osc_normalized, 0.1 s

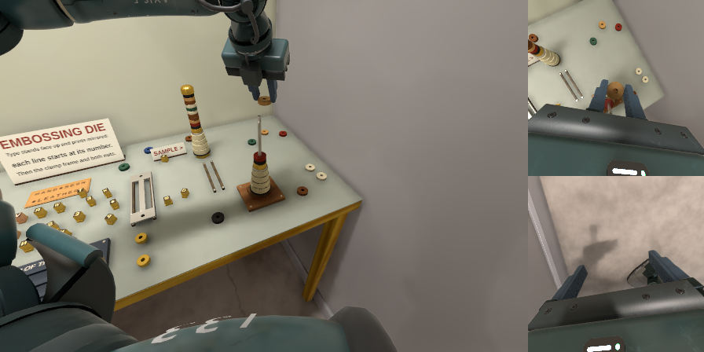R -32 -372 320, -19 -5 -98, -81 58 13, 110. L 546 201 1093, 51 3 -86, 7 -100 1, 29. Base. Head 21 42. Camera 107 30 1275, 69 27 -67, 36 -93 0

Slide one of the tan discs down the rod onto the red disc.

[0.000, 0.000, 0.000, 0.000, 0.000, 0.000, -1.00, -0.071, -0.002, 0.027, 0.003, -0.011, 0.063, 0.65, 0.000, 0.000, 0.000, 0.000, 0.000]
